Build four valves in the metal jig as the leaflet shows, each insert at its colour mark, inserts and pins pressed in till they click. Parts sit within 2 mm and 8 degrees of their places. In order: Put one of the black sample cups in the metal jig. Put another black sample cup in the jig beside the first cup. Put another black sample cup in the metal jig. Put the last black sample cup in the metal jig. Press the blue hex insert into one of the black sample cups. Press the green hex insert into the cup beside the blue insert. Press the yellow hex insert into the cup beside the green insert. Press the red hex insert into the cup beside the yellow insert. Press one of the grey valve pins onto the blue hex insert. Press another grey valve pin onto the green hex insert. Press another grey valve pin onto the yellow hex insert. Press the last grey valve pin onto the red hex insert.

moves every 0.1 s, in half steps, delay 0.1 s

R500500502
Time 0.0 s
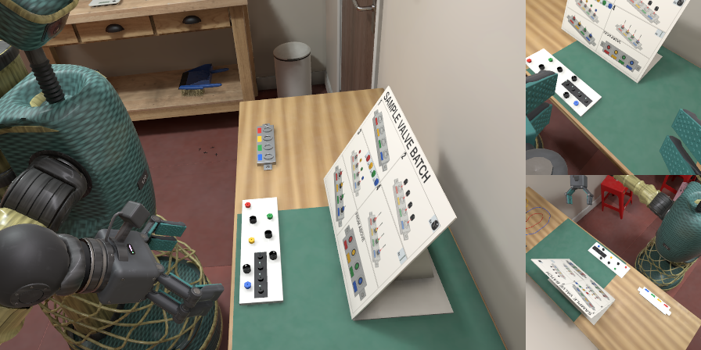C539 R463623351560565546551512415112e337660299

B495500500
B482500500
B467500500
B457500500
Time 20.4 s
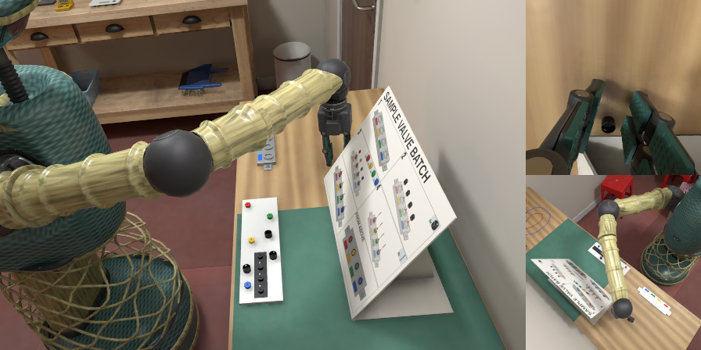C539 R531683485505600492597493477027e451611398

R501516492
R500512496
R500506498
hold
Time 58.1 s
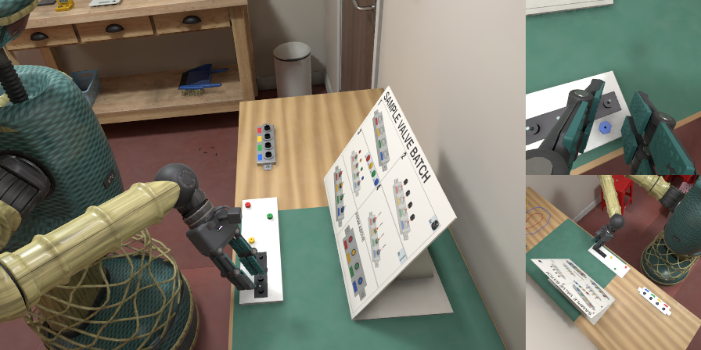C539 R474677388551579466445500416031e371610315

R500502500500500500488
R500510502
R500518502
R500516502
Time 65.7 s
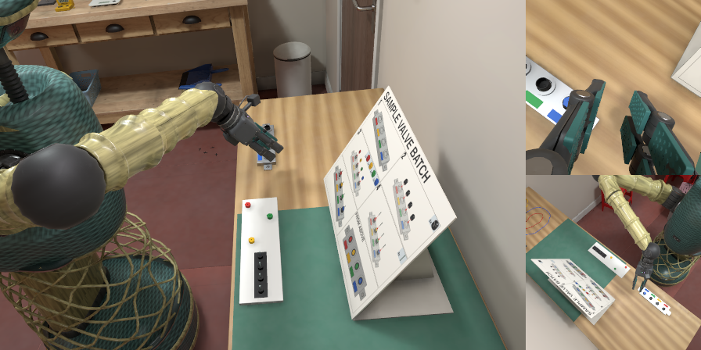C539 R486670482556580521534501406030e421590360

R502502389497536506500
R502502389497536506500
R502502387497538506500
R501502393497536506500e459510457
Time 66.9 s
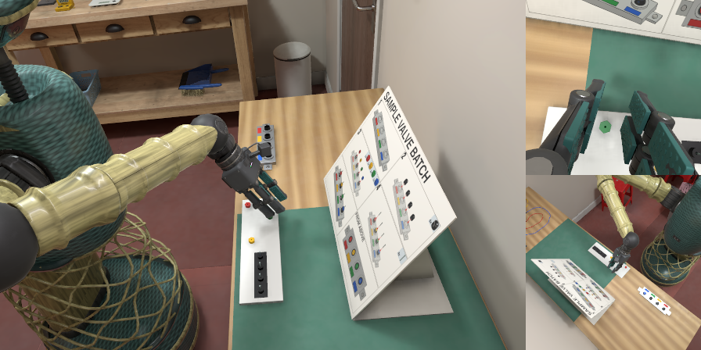C539 R487676438553585492485500401030e404594340

R500514500
R500526500500502500500
R500524500
R500512502500502500500
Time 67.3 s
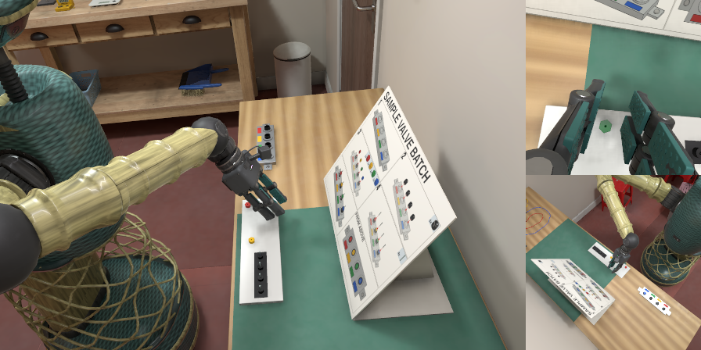C539 R487679438552585492484500401030e405595340

R498504502
hold
hold
R500500500500500500470
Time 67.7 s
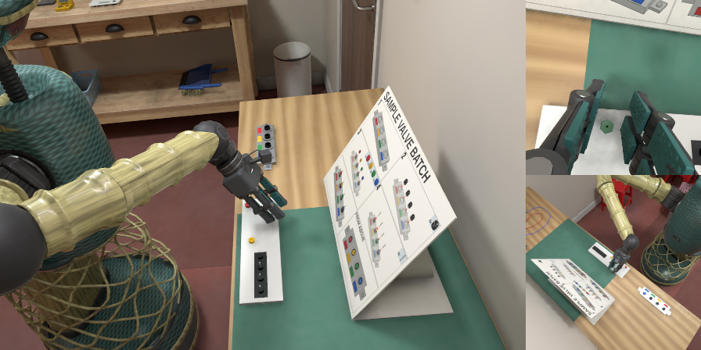C539 R487681438552585491483500401030e406595340

hold
hold
hold
hold
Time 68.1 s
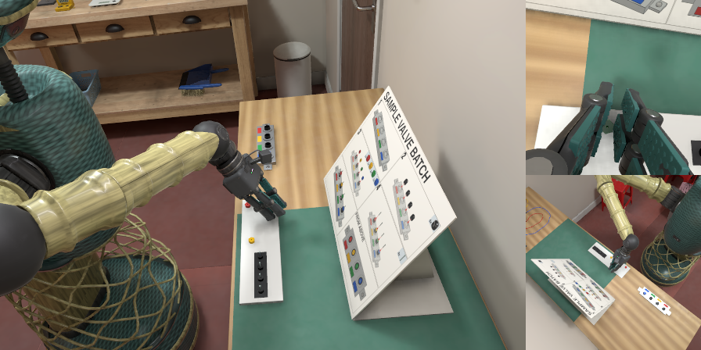C539 R487681438552585491483500401013e406595340

hold
R500474502
R499452506500498500500
R499446526500492500500
R500458550500486500500
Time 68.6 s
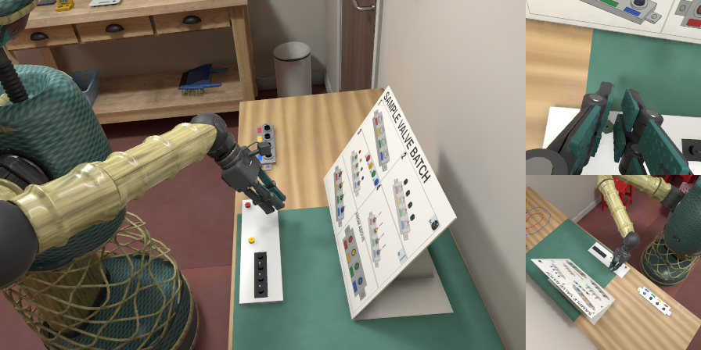C539 R487674439553585492484500401013e404593341

R502476581500480500500e531482540
R501492605500472500500e548488552
R500502613500468500500e553492557
R500502613500468500500e553494557
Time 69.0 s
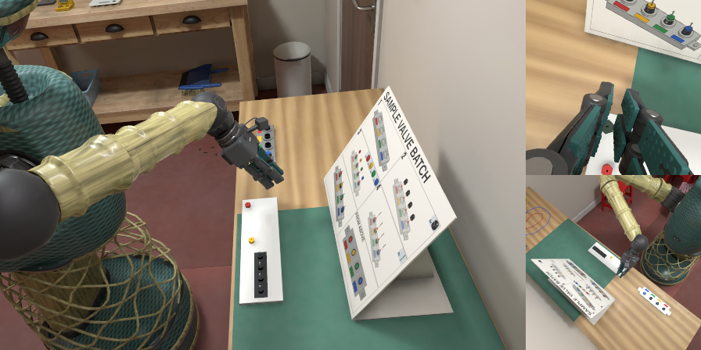C539 R487670457553585500501500400013e410589349

R498500613500468500500e553498559
R498502613502468500500
R498502613502468500500
R500502613502468500500
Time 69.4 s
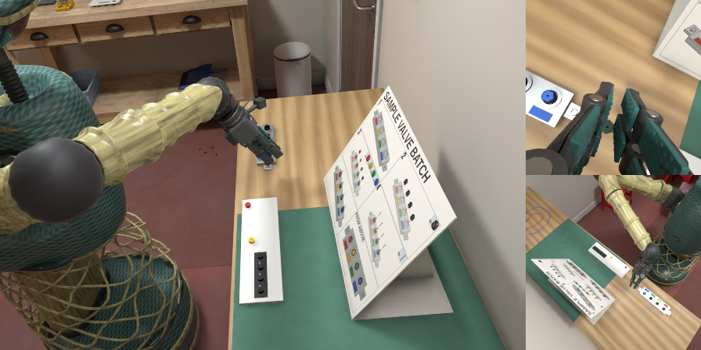C539 R486671481551585512524499403013e421587362

R500500615502468500500
R498502609502470498500
R497508588502474498500
R498516562500480500500e532520534
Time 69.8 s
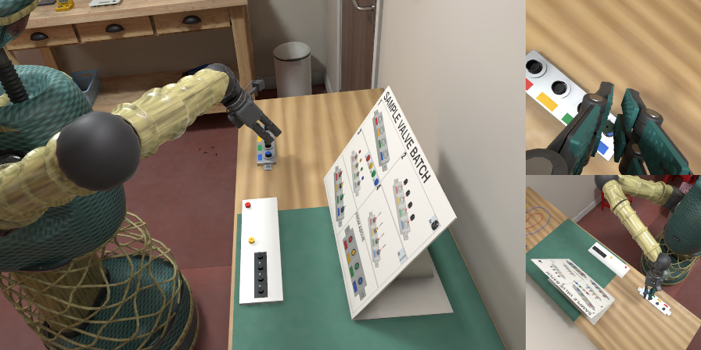C539 R486671505547585524546500411013e431587378

R502524534500488500500
R502528516
R499518506
R498506502
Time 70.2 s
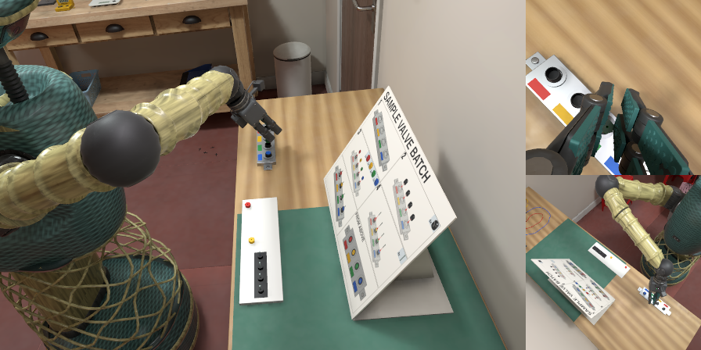C539 R486676512545585527552500414013e437591384

hold
hold
R500506500
R500510500
R500512500
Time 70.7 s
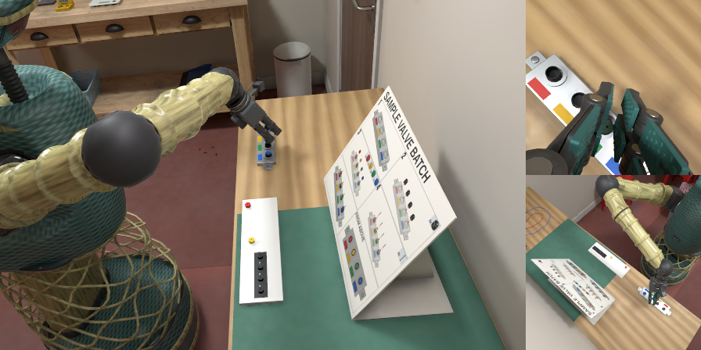C539 R486677512545585527552500415013e437592384

R500510500
hold
hold
R500506500
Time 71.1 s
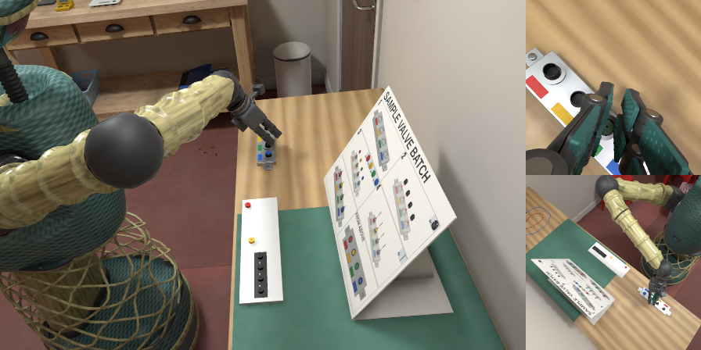C539 R486678512545585527552500414013e438592384

R500510500
R502514500
R502518500
R502522500
